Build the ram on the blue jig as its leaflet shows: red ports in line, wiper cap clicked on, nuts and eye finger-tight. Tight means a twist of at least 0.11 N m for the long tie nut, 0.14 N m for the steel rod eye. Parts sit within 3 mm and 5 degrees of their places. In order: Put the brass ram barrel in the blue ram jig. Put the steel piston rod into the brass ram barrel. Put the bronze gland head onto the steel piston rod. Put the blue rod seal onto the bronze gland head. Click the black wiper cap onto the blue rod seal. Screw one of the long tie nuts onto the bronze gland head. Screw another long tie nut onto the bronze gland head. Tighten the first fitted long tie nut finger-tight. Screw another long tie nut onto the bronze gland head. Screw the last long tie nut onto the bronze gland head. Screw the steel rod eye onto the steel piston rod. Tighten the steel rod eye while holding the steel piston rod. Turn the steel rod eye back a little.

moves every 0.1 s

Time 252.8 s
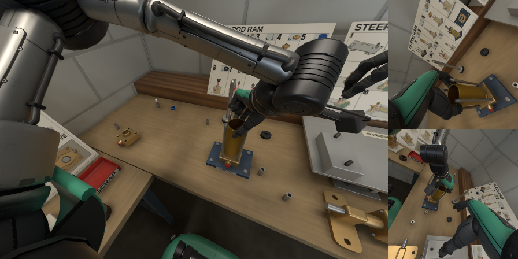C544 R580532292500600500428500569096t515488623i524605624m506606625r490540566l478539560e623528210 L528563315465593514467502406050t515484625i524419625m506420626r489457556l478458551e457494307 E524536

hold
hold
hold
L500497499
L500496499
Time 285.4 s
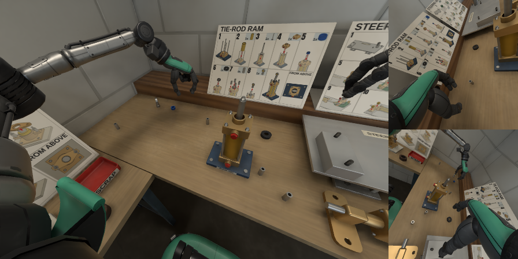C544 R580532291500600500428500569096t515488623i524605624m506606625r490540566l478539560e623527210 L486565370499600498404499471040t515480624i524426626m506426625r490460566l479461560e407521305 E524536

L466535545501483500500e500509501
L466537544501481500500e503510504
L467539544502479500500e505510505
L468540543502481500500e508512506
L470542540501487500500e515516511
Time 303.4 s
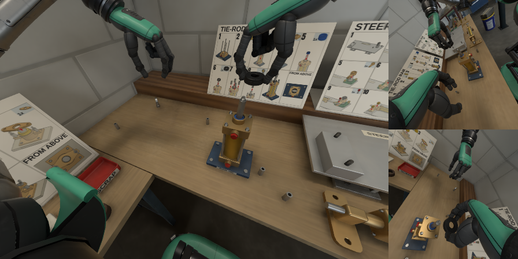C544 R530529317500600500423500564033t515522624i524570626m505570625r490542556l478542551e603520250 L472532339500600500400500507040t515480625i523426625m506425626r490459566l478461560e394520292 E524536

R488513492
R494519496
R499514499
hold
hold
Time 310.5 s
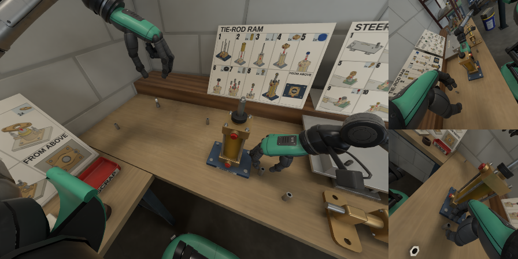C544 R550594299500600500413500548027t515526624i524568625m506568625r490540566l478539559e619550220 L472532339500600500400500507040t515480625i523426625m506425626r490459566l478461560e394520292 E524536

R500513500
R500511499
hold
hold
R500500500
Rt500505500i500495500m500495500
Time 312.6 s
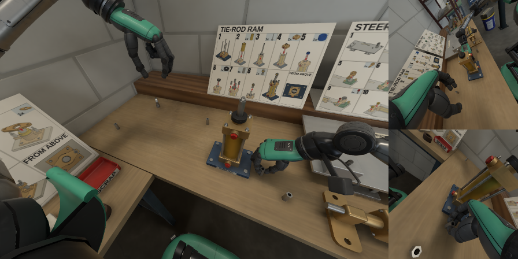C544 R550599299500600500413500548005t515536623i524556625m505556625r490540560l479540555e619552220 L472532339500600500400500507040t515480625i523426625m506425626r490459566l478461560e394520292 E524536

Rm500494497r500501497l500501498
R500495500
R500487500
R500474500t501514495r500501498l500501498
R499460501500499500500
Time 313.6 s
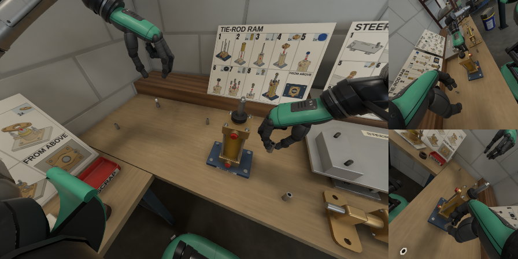C544 R548569301500600501411500546004t515536623i524556626m505556625r490543556l478542551e618540228 L472532339500600500400500507040t515480625i523426625m506425626r490459566l478461560e394520292 E524536

R483449524500498500500e483479538
R480455528e479479540
R480459528500498500500e477479537
R483471524e479483529
R486486518500499500500
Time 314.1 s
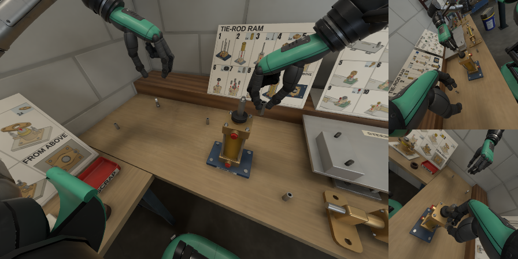C544 R539544314500600500410500543004t515536623i524556626m505556625r490543556l478542551e608530246 L472532339500600500400500506040t515480625i523426625m506425626r490459566l478461560e394520292 E524536

R491502512500499500500
R496513506t500513495i498490496
R499514503501499500500
R500508501
hold
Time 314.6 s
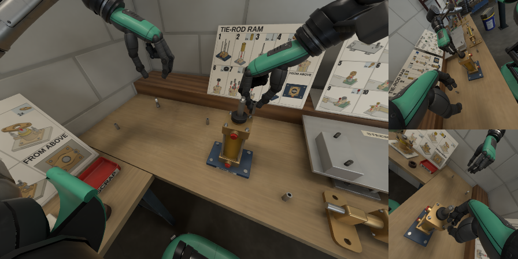C544 R536548318500600500409500542004t514536623i525555625m505556625r490543556l478542551e606531249 L472532339500600500400500507040t515480625i523426625m506425626r490459566l478461560e394520292 E524536

hold
hold
hold
R500503498503500503500
R501506497505500506500
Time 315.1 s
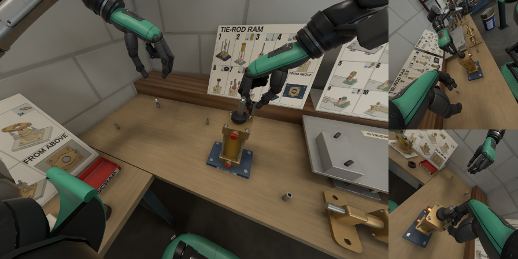C544 R536548318498600503409497542004t514537623i525555625m505556625r490543556l478542551e607532248 L472532339500600500400500507040t515480625i523426625m506425626r490459566l478461560e394520292 E524536

R501508498
R500507499
R499505499t502513496i497492497
hold
hold
hold
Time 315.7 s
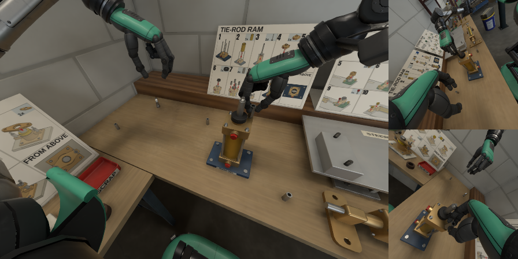C544 R536550318495600505409493542004t514536623i524555625m505556625r490543556l478542551e608535246 L472532339500600500400500507040t515480625i523426625m506425626r490459566l478461560e394520292 E524536

R500502500500512500500t503516494i498491496m500492496
R499501500500525500500i498490496m500491496
R499501499500537499500e510486487
R499501499500544500500
R498500499500548500500
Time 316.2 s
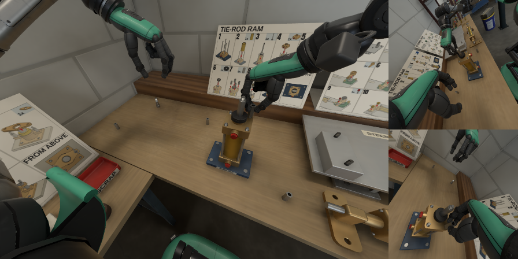C544 R536550318498600506431494572003t514537623i524555625m505556625r490543556l478542551e611531241 L472532339500600500400500507040t515480625i523426625m506425626r490459566l478461560e394520292 E524536

R498500499500549500500
R498500499500550500500e486478516
R498500500500550500500
R498500500500550500500
R498500500500548500500e466480530
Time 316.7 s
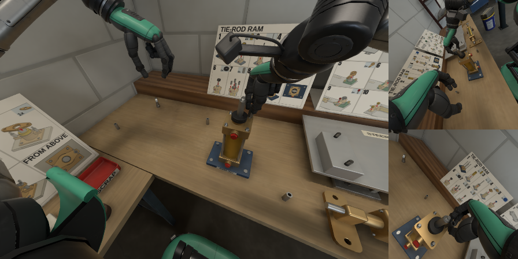C544 R536550318503600506518494598003t514537623i524555625m505557625r490543556l478542551e604521250 L472532339500600500400500507040t515480625i523426625m506425626r490459566l478461560e394520292 E524536

R498500500500540499500t504515495e469480524
R498500499500530499500t503512497i498492497m500492497e475477515
R499500499500518499500t501504499i499497499m500497499e483479507
R499500499500506501500t500499500i500501500m500501500
R501500499499488505500i500501500
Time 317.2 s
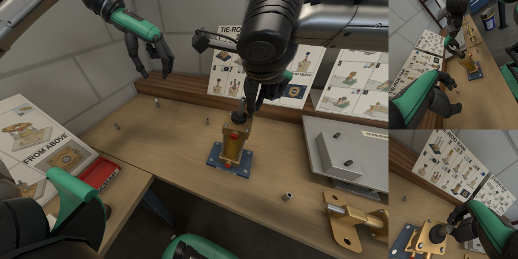C544 R536551318506600504559493581006t514536624i525556625m505558626r490543556l478542551e594512256 L472532339500600500400500507040t515480625i523426625m506425626r490459566l478461560e394520292 E524536

R502500500498471509500t500498499i500501499m500501499e531513477
R504500500498458513500t500497500i500502500m500502500
R504500501498451516500t500496500i500503500m500503500
R504500502498448518500t500498500i500503500m500503500
R504500503498447518500t500501500m500502500
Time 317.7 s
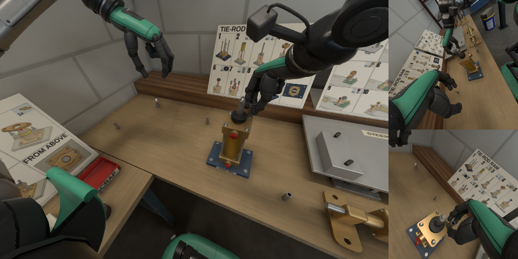C544 R536550317482598495492504600013t514532623i525560625m505562625r490543556l478542551e610524242 L472532339500600500400500506040t515480625i523426625m506425626r490459566l478461560e394520292 E524536

R503500503498447515500t500501500
R502500504497446512500t501499500i499502500m501501500r500498504l500499504
R500500504498445507500t501498501i499502500l500499503
R498500503499446503500t501500501i499498500m501497500r500498509l501498508e464503540
R497500502500456501500t501502501i500496500m500495500r500499507
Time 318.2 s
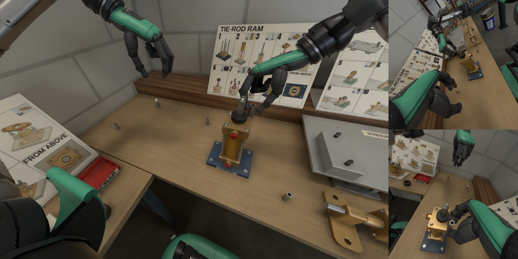C544 R536550318482594471414500552015t514532624i524562625m506562625r490541561l478540556e602535252 L472532339500600500400500506040t515480625i523426625m506425626r490459566l478461560e394520292 E524536

R497499500500471500500t501504500m500495500
R500500499500497500500t500504500i500496500m500495500
R502500498500523499500t500499500i500496500m500497500
R503500497500543499500i500496501m500500499e537500464
R503500496500554500500t501506498i499499499m500496498
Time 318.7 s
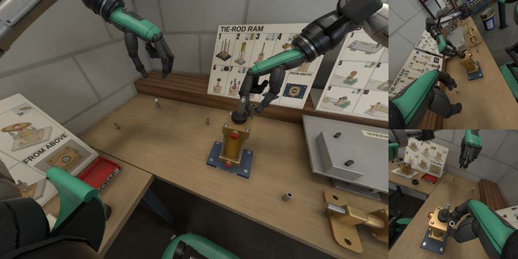C544 R536550318481594472418501557010t515532625i524556626m506559626r490540566l479539560e604535251 L472532339500600500400500507040t515480625i523426625m506425626r490459566l478461560e394520292 E524536

R503499496501557501500t501514496i498496498m500492497r500500498l500500498
R502499496501556501500t502520493i498493496m499488495r500500497l501500497
R501499496501555500500i498491496m499487494r500500497
R500499496500554500500r500500497l501501497
R499499496500555501500r500500497
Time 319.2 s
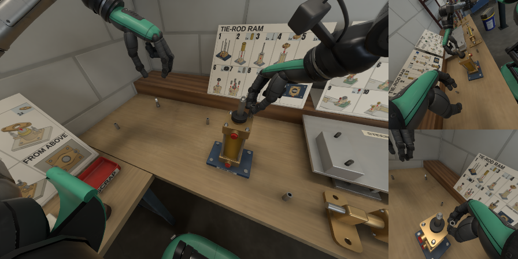C544 R536551318466594500500501600006t516537624i524556625m506559626r490540562l479539556e614528237 L472532339500600500400500507040t515480625i523426625m506425626r490459566l478461560e394520292 E524536

R498499496501557501500t501517494l500500498
R498498497501554500500i498492497r500501497l500500498
R498498497501543500500
R498498498500529500500t500510497i499496498m500493497r500500499
R499498499500515500500t500501500i500499500m500499500r500499501l500500501
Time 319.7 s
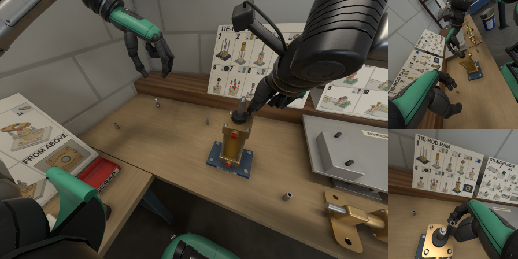C545 R536551317476594525572500569006t516536624i523556625m507559626r490541559l479540553e605520248 L472532339500600500400500506040t515480625i523426625m506425626r490459566l478461560e394520292 E524536

R500498499500499499500t500499500i500501500m500501500
R501499500500481499500t500499500i500501500m500501500r500500501
R502499500500465500500t500498499i500502499m500502499r500500501e524512473
R502500501500451500500t500498500i500502500
R503500502500444500500t500498500i500502500m500502500
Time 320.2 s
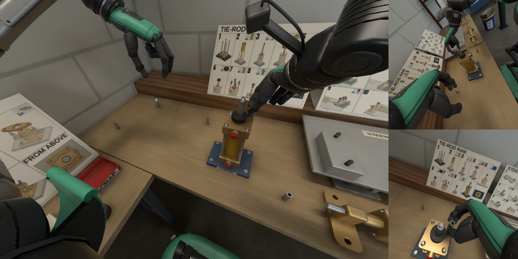C544 R536551318469594513540500592012t516533624i524560625m507562626r490540560l478540555e611524241 L472532339500600500400500507040t515480625i523426625m506425626r490459566l478461560e394520292 E524536

R502500503500444500500t500499500i500501500
R501499503501445501500
R500499504501446501500
R500499504500446501500i500501500m500501500l501500501
R499499503500444501500t500499500m500500499r500500502l500500502e474509535
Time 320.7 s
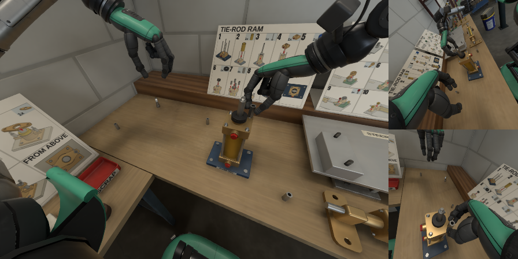C544 R536550318472594482448501585015t515532624i524561625m507564626r490540560l478540555e611534242 L472532339500600500400500506040t515480625i523426625m506425626r490459566l478461560e394520292 E524536

R498499503500443501500t500500501i500500501m500497499r500500506l500499505
R497499502501451501500t500503501i500496501m500494500r500500505
R497500501500463500500i500495500
R499500500500478500500t500505500i500493500m500499500
Rt499501499m500501499
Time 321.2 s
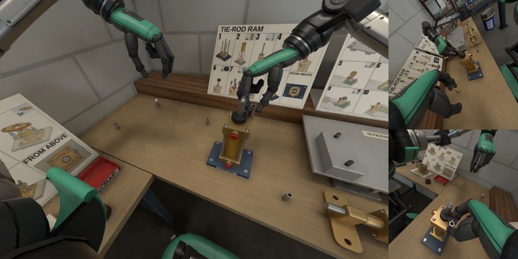C544 R536550318490594467404499527009t516534625i524557626m507559626r490540566l478539560e596534258 L472532339500600500400500506040t515480625i523426625m506425626r490459566l478461560e394520292 E524536

R501500499501509500500t500508497i499497498m499495498r500500499l501500499
R502500499500526499500t501514495i498495497m499491497r500500497l501500497e525501479
R503500498500542499500t501515495
R503499497500553500500t501515495i499494498m500492497r500500497l501500497
R502499497501557501500t501516494i499493497m500490496r500500497l501501497
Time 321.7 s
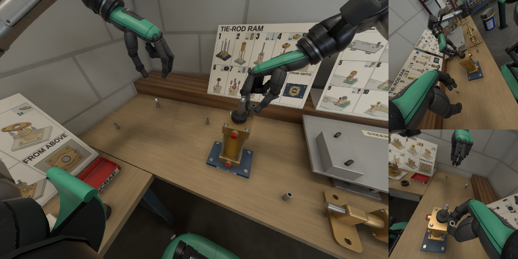C544 R536550318477594475428501570006t516536624i524556625m506559625r490540563l479539557e607534247 L472532339500600500400500506040t515480625i523426625m506425626r490459566l478461560e394520292 E524536

R502499496501556501500t501518493i498492496m500489495r500500497e526484463
R501499496501555501500t502519493i498492497r500500497l500500498
R499499496500554500500r500500497l500500498
R499499496500555500500i498491497m499488495l500500498e494489509
R498499497500557500500
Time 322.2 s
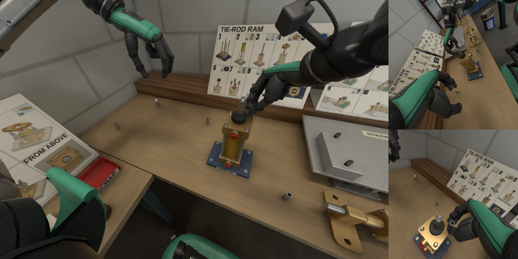C544 R536551318467594505517500599006t516537624i524556625m507560626r491540558l479540553e613527238 L472532339500600500400500507040t515480625i523426625m506425626r490459566l478461560e394520292 E524536

R497499497501556501500t501512496i498494498m499492497r500501499
R497498498501545500500t500503499i500499499m500498499r500500501
R498498498500531499500t500499500i500501500m500501500l500500501
R499498499499516499500t500499500i500501500m500501500
Rt501499500i500502500m500501500
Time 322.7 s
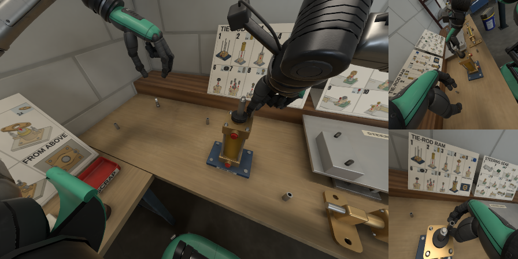C545 R536550317477594526575499566009t515535624i524558625m507562626r491540559l479540553e603522250 L472532339500600500400500506040t515480625i523426625m506425626r490459566l478461560e394520292 E524536

Rt500498500i500502500m500502500
R500500499500500500500t500497500i500503500m500503499
Ri500503500
Rt500499500i500501500m500501500
R501500500500493500500m500499500
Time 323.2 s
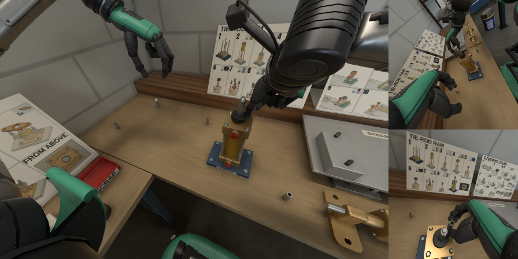C544 R536550317478594526576499566015t515533624i524561625m507565625r491540559l479540553e603522251 L472532339500600500400500507040t515480625i523426625m506425626r490459566l478461560e394520292 E524536

R502500501499473500500m500499500e520506478
R503501502499454500500
R504500502500445500500
R503500502501444500500t500499500i500502500r500500502l500500502
R501499503501444500500m500499500r500500503
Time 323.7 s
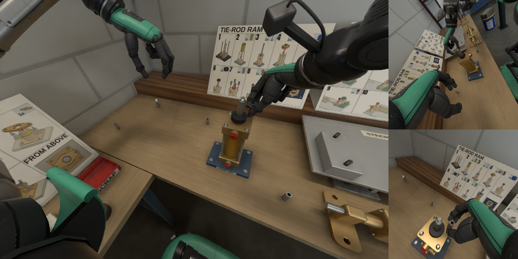C544 R536551318467594504513501599015t516532624i524561625m507564626r491540559l479540554e613529239 L472532339500600500400500507040t515480625i523426625m506425626r490459566l478461560e394520292 E524536

R500499504501445501500r500500503
R500499505500444501500r499500503l500500502
R499499504500443501500i499499500m499499500r499500504l500499504
R498499503500443501500t500504500i499495500m499494500
R497500502500445501500e463499541
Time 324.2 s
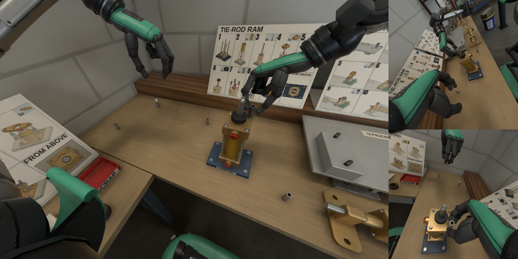C544 R537550318478594474425501566014t516532624i524561626m506561626r490540565l478539559e605537249 L472532339500600500400500507040t515480625i523426625m506425626r490459566l478461560e394520292 E524536

R497500502500456501500i500494500m500494500
R498499501500471500500t499504500i500500499m500500499
R500499499501494500500t500507498i499496498m500497498
R502500498501517500500t501517493i498491496m500493496r500501498l501501498
R503500497500538500500t502520492i498490497m500491497r500500497l501501497
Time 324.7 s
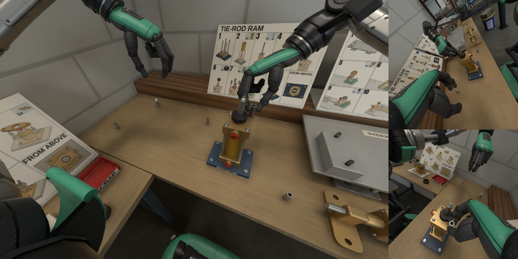C545 R536550318487594468407499537008t515535624i524558625m506558625r490540565l478539559e598535256 L472532339500600500400500507040t515480625i523426625m506425626r490459566l478461560e394520292 E524536

R503500497500551500500t503520492i498490497m499490496e539499459
R502500496500557500500t504521491i498489496m499488494r500500497l501500498
R502499496501556500500t505524490i498487495m499486493r500500497l501501498
R501500496501555500500t505525489l500500498
R500500496500554501500m499485492r500501497l500500498
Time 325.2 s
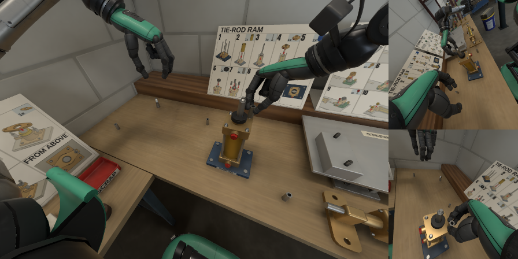C544 R536551318467594491474500597006t514537623i524557625m507559626r490540561l479540554e613532238 L472532339500600500400500507040t515480625i523426625m506425626r490459566l478461560e394520292 E524536

R499499496500555501500l500500498
R498499496500557501500
R497499497500557500500t506524489r500501498l500501498
R497499498500547500500
R497499499501534500500t504519492i497490496m498488494
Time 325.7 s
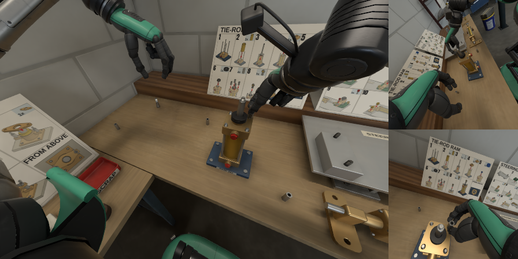C544 R536551318473594521562500578006t514537623i525557625m507559626r490541557l478541552e607524246 L472532339500600500400500507040t515480625i523426625m506425626r490459566l478461560e394520292 E524536

R498498499500520500500t501507498i499497499m499496498r500500501l500500501
R499499500500507500500t500499500i500501500m500501500
R500499500500488500500i501501500m501502500l500499501
R501499501500471500500t501499500i500502500m501503500e521507477
R502500501500456500500t501498500i500502500m501503500
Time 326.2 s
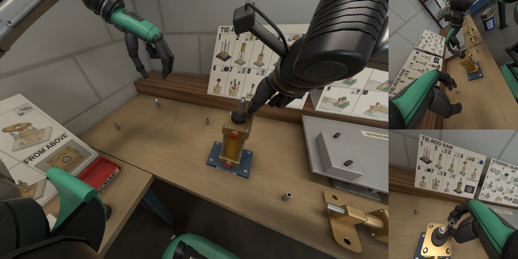C544 R536551318473594521561500579010t514535624i525560625m507561625r490541558l478540553e607524246 L472532339500600500400500507040t515480625i523426625m506425626r490459566l478461560e394520292 E524536

R502499502500446500500t500497500i500503500m500503500
R502499503500444500500t500498500i500502500m500502500
R502499504501445500500r500499501
R501500504501445500500r500498503l500500503
R500500504500444501500t501499501m499499500r500498503l501500503
